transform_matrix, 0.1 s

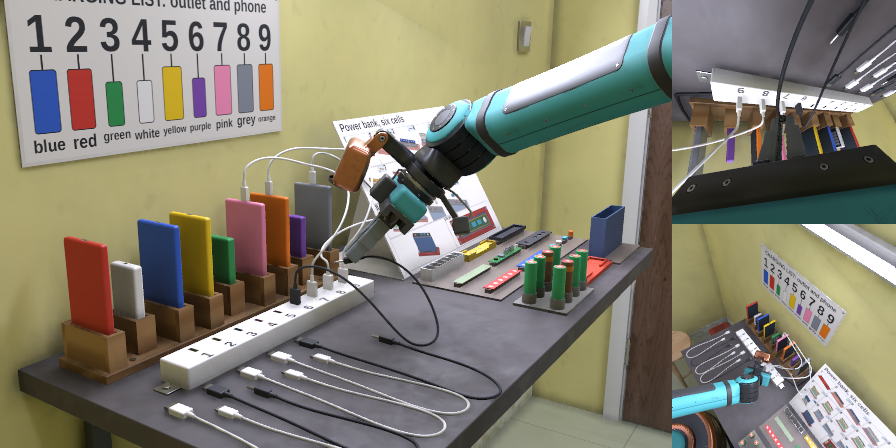R 657 42 101, 48 48 -74, -71 70 -1, 8. Base. Camera -55 753 384, 71 -67 -23, -69 -73 -1
matrix: -0.512 -0.714 0.478 0.657 -0.529 0.700 0.479 0.042 -0.677 -0.008 -0.736 0.101; gripper: 0.008
base: 0.000 0.000 0.000

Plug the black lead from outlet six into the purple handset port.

matrix: -0.419 -0.862 0.286 0.664 -0.712 0.507 0.485 0.039 -0.563 -0.001 -0.826 0.118; gripper: 0.000
